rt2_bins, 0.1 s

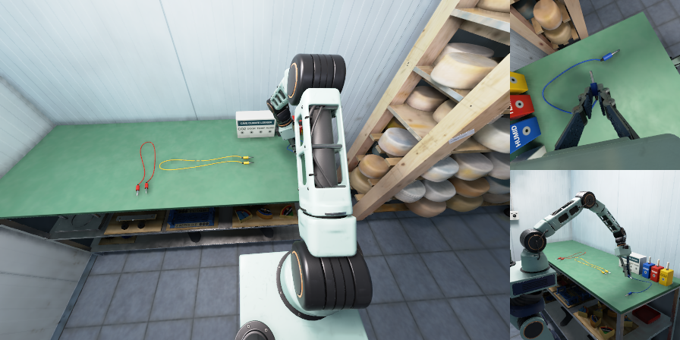R 593 -124 94, -8 -44 -90, -99 16 0, 14. Base. Head -4 52. Camera -5 130 715, 61 -4 -79, -7 -100 0

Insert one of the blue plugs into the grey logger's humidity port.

0 133 133 129 128 127 143 255 128 128 128 128 128
